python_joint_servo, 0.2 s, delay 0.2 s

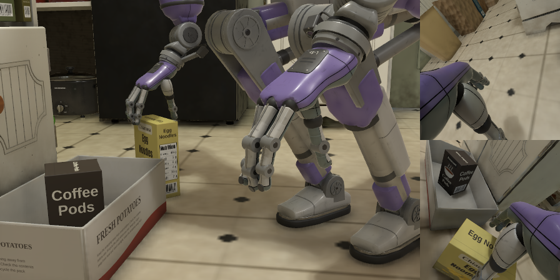R joints 5 72 -48 84 -93 -38 168, 192 -458 196, 0 0 -100, 100 0 0, 93, tips 15 -7 124, 21 101 125, 4 101 125, -13 101 122. L joints 13 34 -16 119 -8 -45 43, 380 220 254, 0 0 -100, -100 0 0, 96, tips 15 12 123, 21 -106 124, 4 -106 125, -13 -107 122. Torso joints 16. Camera 764 622 413, -55 -81 -22, -82 57 -2
right.servo_j([0.089, 1.251, -0.835, 1.461, -1.626, -0.662, 2.938])
right.gripper.move(0.093)
right.move_thumb(0.015, -0.007, 0.124)
right.move_index(0.021, 0.101, 0.125)
right.move_middle(0.004, 0.101, 0.125)
right.move_ring(-0.013, 0.101, 0.122)
left.servo_j([0.228, 0.599, -0.284, 2.085, -0.136, -0.783, 0.746])
left.gripper.move(0.096)
left.move_thumb(0.015, 0.012, 0.123)
left.move_index(0.021, -0.106, 0.124)
left.move_middle(0.004, -0.106, 0.125)
left.move_ring(-0.013, -0.107, 0.122)
torso.move(0.016)

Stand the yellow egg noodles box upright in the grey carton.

right.servo_j([0.183, 1.141, -0.862, 1.316, -1.741, -0.615, 3.011])
right.gripper.move(0.087)
right.move_thumb(0.015, -0.005, 0.125)
right.move_index(0.021, 0.096, 0.126)
right.move_middle(0.004, 0.096, 0.126)
right.move_ring(-0.013, 0.097, 0.122)
